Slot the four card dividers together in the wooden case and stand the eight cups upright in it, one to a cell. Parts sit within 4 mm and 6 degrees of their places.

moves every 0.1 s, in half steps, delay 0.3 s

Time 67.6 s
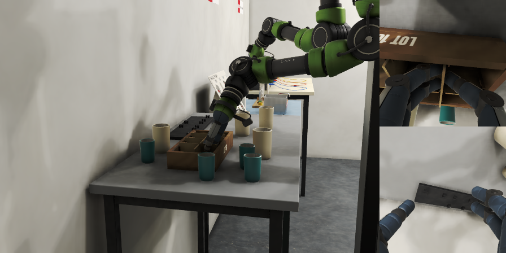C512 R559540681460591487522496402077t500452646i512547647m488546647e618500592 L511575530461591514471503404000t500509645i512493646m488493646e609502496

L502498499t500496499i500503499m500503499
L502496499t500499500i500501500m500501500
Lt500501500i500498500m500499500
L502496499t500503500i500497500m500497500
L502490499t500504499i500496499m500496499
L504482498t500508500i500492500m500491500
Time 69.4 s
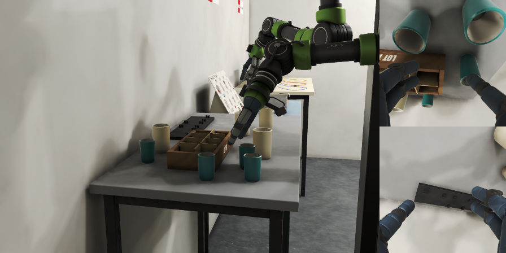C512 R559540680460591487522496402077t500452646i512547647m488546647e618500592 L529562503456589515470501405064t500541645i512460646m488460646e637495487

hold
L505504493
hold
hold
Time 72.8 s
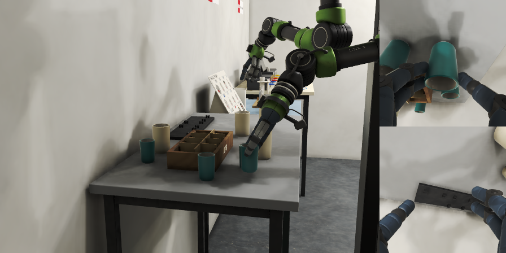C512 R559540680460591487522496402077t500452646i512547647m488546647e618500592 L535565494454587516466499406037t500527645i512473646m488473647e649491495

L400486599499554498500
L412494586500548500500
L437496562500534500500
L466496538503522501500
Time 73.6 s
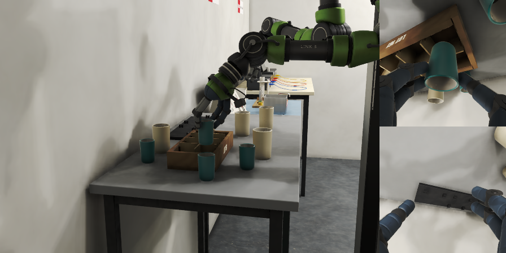C512 R558540681460591487522496402077t500452646i512547647m488546647e618500592 L509556521469588535425500434037t500527645i512473646m488473647e624500494

hold
hold
L502502499
L502506499
L504518498
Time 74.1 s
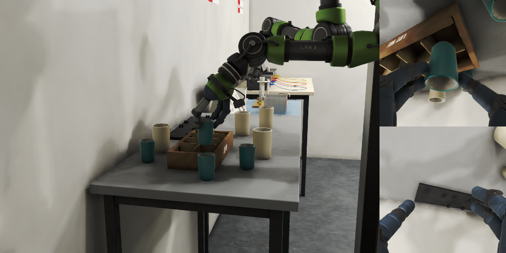C512 R559540680460591487522496402077t500452646i512547647m488546647e618500592 L509556521469588536424500435037t500527645i512473646m488473647e623500494

L502530499
L502544499
L502552499
L502552499
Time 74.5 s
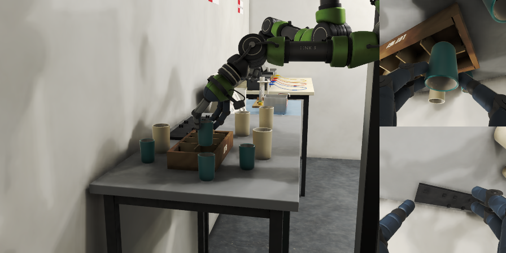C512 R559540681460591487522496402077t500452646i512547647m488546647e618500592 L509557521469588536424500434037t500527645i512473646m488473647e623500494

L502544499
L502530499
L502518499
hold
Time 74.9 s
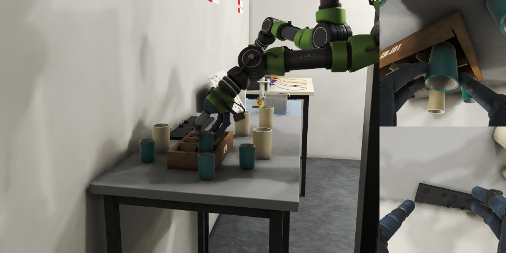C512 R559540681460591487522496402077t500452646i512547647m488546647e618500592 L509566521469588536424500434037t500527645i512473646m488473647e622500494

hold
hold
hold
hold
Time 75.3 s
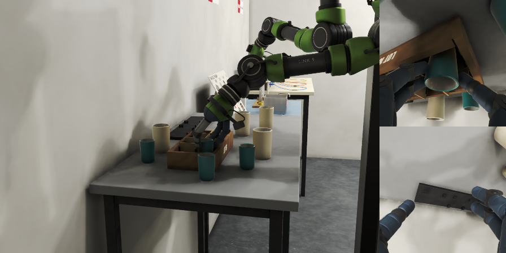C512 R559540681460591487522496402077t500452646i512547647m488546647e618500592 L509570521469588536424500434037t500527645i512473646m488473647e621500495

L504498498
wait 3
L503500501500502500500t500494499i500505499m500506499
L502500499500506500500t500498500i500502500m500502500
Lt500501500i500499500m500499500
L502498499t500502500i500498500m500498500
L503492501t500503500i500496500m500496500
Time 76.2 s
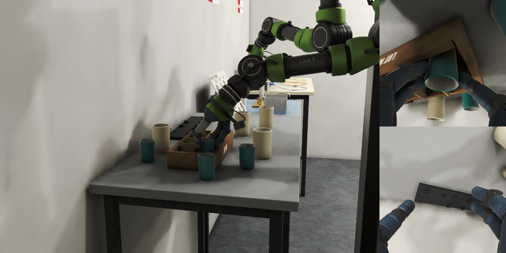C512 R559540681460591487522496402077t500452646i512547647m488546647e618500592 L509570521469588536424500434037t500527645i512473646m488473647e621500494

L503484501t500504500i500495500m500496500
L502470499t500511500i500489500m500489500
L501458493m500491500
L501458475497500499500i500493500
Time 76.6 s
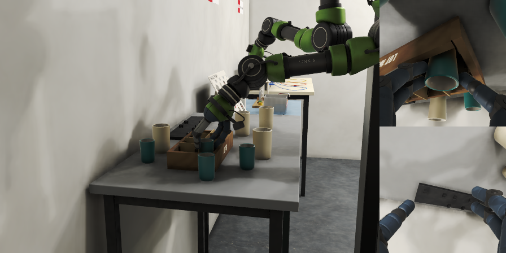C512 R559540681460591487522496402077t500452646i512547647m488546647e618500592 L509570521470588537423500436042t500530645i512471647m488470647e621500495

L500468453496500497500
L498482422494502497500
L496492401493502495500i500499500
L496502396493502495500
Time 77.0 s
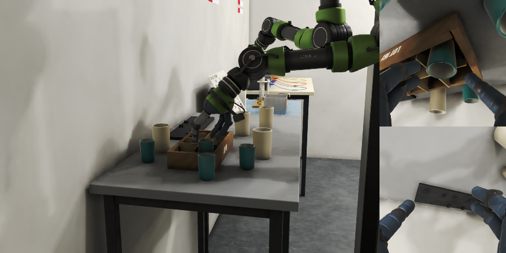C512 R559540681460591487522496402077t500452646i512547647m488546647e618500592 L509564520470588536423500437061t500540645i512461647m488461647e623500495

L499512406493502495500
L499516433
L501514459
L502508481
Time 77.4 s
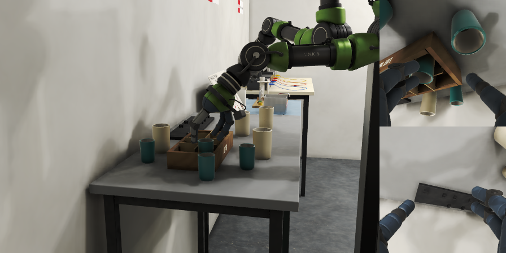C512 R559540681460591487522496402077t500452646i512547647m488546647e618500592 L508562504473590534422500437063t500541645i512460647m488460647e623500498

hold
L502500499
hold
hold
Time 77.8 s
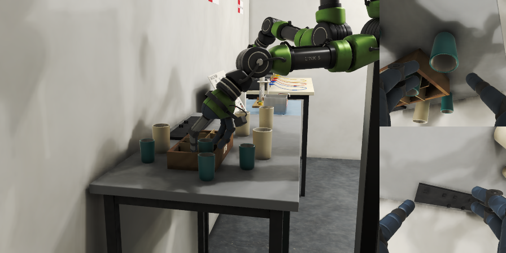C512 R558540680460591487522496402077t500452646i512547647m488546647e618500592 L508565495475591532422500438063t500541645i512460647m488460647e621500500

hold
L502506499t500496500i500504500m500504500
L501514497t500495500i500505500m500505500
L501528497t500495500i500505500m500505500
L501538497t500495500i500505500m500505500
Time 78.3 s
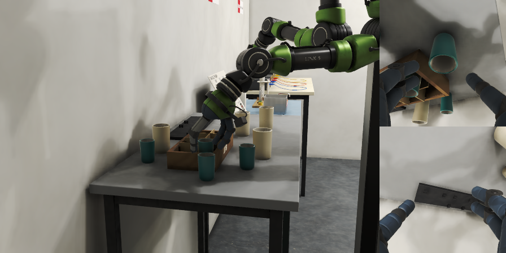C512 R559540681460591487522496402077t500452646i512547647m488546647e618500592 L508565495474591532422500438063t500541645i512460647m488460647e621500500

L500536500t500495500i500505500m500505500
L500528500t500495500i500505500m500505500
Lt500495500i500505500m500505500
Lt500495500i500505500m500505500
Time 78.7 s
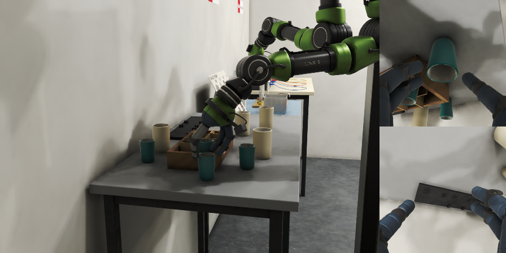C512 R559540681460591487522496402077t500452646i512547647m488546647e618500592 L508569495474591532422500438053t500535645i512465647m488465647e620501500

Lt500495500i500505500m500506500
Lt500495500i500505500m500506500
Lt500499500i500501500m500501500
Lt500496499i500503499m500503499
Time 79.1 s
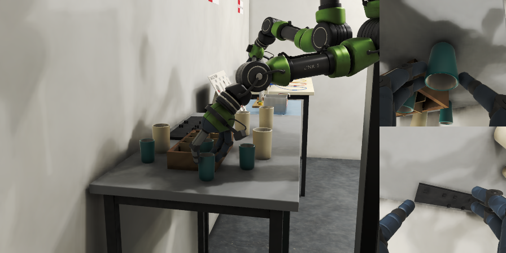C512 R559540681460591487522496402077t500452646i512547647m488546647e618500592 L508573495474591532422500438039t500529645i512472647m488472647e619501500

L502494499t500492498i500505499m500506498
L502486499t500490497i500506498m500508498
L502464499m500507498
L504442503i500507498m500508498
L505416518
L507406539
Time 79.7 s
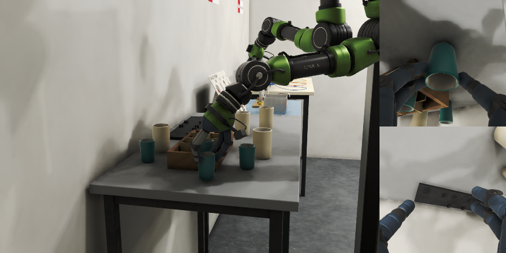C512 R558540680460591487522496402077t500452646i512547647m488546647e618500592 L508572495474591532422500438037t500528645i512473647m488473647e619501500

L509410574499502498500
L514428605
L517452629
L519474637500502500500
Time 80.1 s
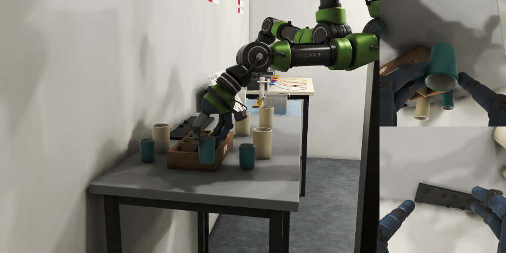C512 R558540680460591487522496402077t500452646i512547647m488546647e618500592 L508562497474591532422500438037t500527645i512473646m488473647e622500500

L517490633500504500500
L515500621
L513516590
L510530558
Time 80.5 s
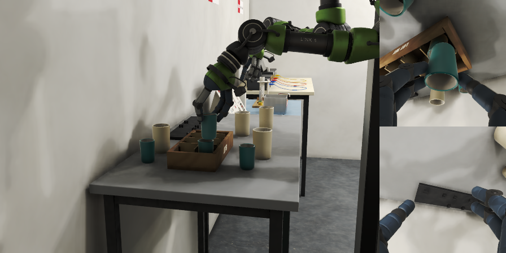C512 R559540681460591487522496402077t500452646i512547647m488546647e618500592 L511550518475592531421500438037t500527645i512473646m488473647e623500494

L505534527
L503528510
L503516501
hold
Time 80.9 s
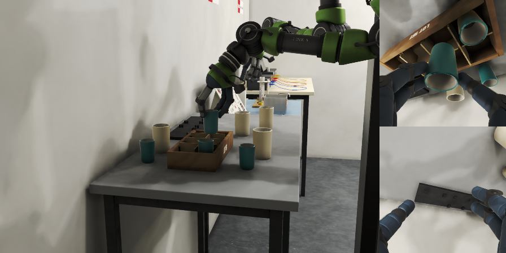C512 R558540681460591487522496402077t500452646i512547647m488546647e618500592 L513552536476592531420499439037t500527645i512473646m488473647e618501492

hold
hold
L502502499
L500506500
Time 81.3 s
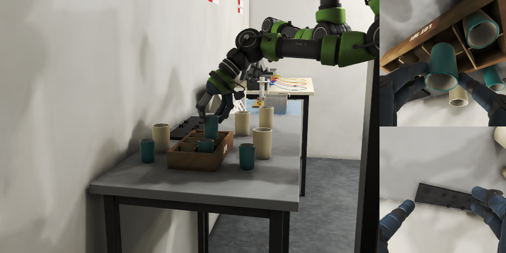C512 R559540681460591487522496402077t500452646i512547647m488546647e618500592 L513556537476592531420500440037t500527645i512473646m488473647e618501492

L502518499
L502530499
L502544499
L502550499
L502550499
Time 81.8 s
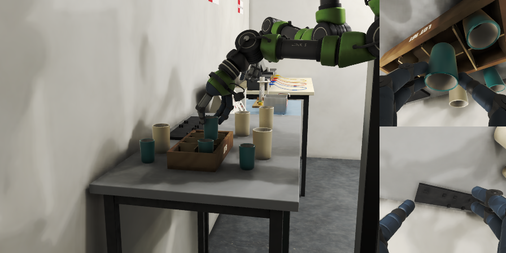C512 R559540681460591487522496402077t500452646i512547647m488546647e618500592 L513557537476592531420500440037t500527645i512473646m488473647e617501492

L502544499
L502530499
L502518499
hold
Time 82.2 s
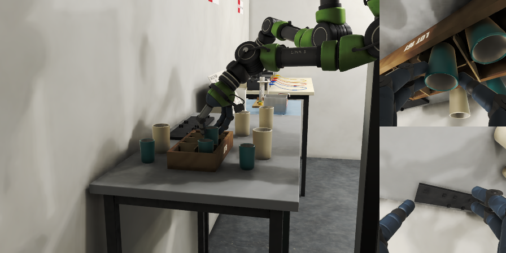C512 R559540681460591487522496402077t500452646i512547647m488546647e618500592 L513565537476592531420500440037t500527645i512473646m488473647e617501492

hold
hold
L502498499500498500500t500494499i500505499m500507499
L502498499500496500500t500498500i500502500m500502500
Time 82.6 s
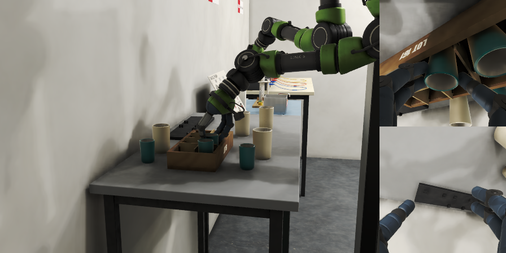C512 R559540681460591487522496402077t500452646i512547647m488546647e618500592 L513570537476592531420500440037t500527645i512473646m488473647e616501493

L502498499500496500500t500501500i500499500m500499500
Lt500502500i500498500m500498500
L502492499500498500500t500503500i500496500m500497500
L502484499t500504500i500496500m500496500
L505464497t500511500i500489500m500489500
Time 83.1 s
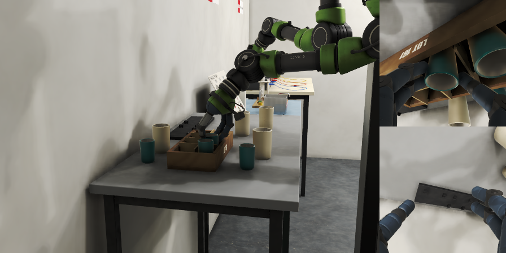C512 R559540681460591487522496402077t500452646i512547647m488546647e618500592 L513570537475592531421500438039t500528645i512472647m488472647e616501493

L512448492
L527444475
L549456456500502500500t500503500m500497499
L575474432
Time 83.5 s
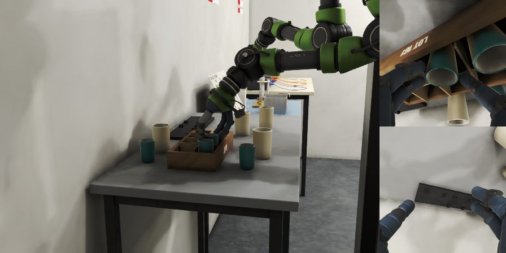C512 R558540681460591487522496402077t500452646i512547647m488546647e618500592 L513567537475592531422500438049t500534645i512467647m488467647e616501492

L594492415503502501500t500501500
L597514414503502501500
L587530424
L560532446
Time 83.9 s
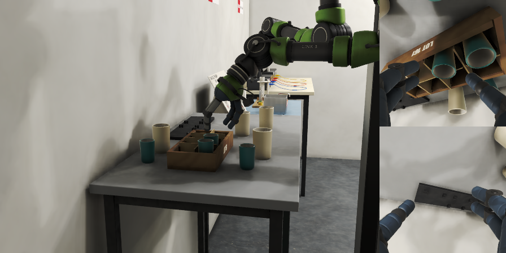C512 R558541681460591487522496402077t500452646i512547647m488546647e618500592 L520559530476592531421500438063t500540645i512460647m488460647e626499489

L537528467
hold
hold
hold
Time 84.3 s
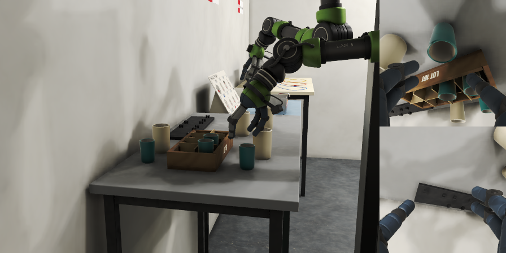C512 R559540680460591487522496402077t500452646i512547647m488546647e618500592 L535563517475591532421500439064t500541645i512460647m488460646e644493487

L502500499
hold
L502500499t500496500i500504500m500504500
L500506500t500495500i500505500m500505500
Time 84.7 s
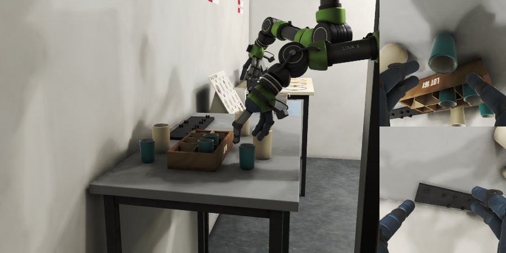C512 R559540681460591487522496402077t500452646i512547647m488546647e618500592 L537565515476591532421500439064t500541645i512460647m488460646e646492488

L500514500t500495500i500505500m500505500
L499528498t500495500i500505500m500505500
L501540497t500495500i500505500m500505500
L500538500t500495500i500505500m500505500
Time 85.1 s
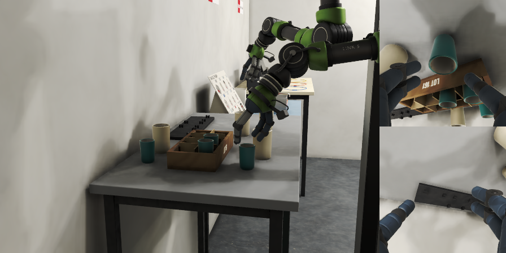C512 R559540681460591487522496402077t500452646i512547647m488546647e618500592 L537566515475591532421500439057t500537645i512464647m488463646e646492488

L500528500t500495500i500505500m500505500
L500514500t500495500i500505500m500505500
Lt500495500i500505500m500505500
Lt500495500i500505500m500505500
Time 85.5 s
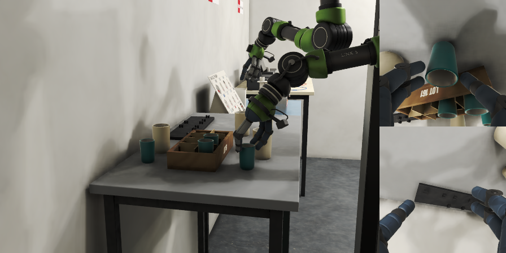C512 R559540681460591487522496402077t500452646i512547647m488546647e618500592 L537571515476592532421500439047t500533646i512468647m488468646e644493488

Lt500499500i500501500m500501500
Lt500496499i500503499m500502499
Lt500492498i500505499m500505499
L502494499t500490497i500507498m500506498
L501486502m500506499
L497462508501502502500i500508498m500507499
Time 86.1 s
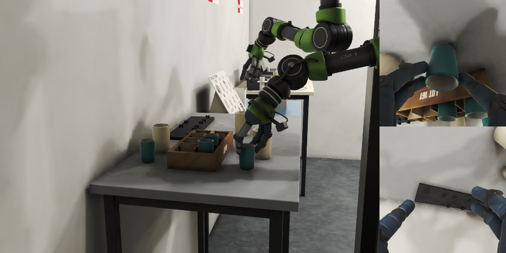C512 R559540681460591487522496402077t500452646i512547647m488546647e618500592 L537573515475592532421500439038t500528646i512473647m488472646e644493489

L490438519
L477414543500504500500m500508498
L465402568
L454410589499506498500
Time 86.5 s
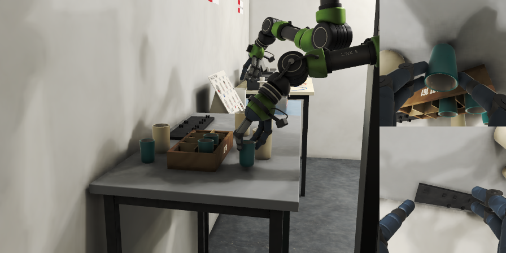C512 R559540680460591487522496402077t500452646i512547647m488546647e618500592 L537569516475591532420500439037t500526645i512473647m488472647e644493488

L449430601499506498500
L445458607499508498500
L446482609500506500500
L450508600500506500500
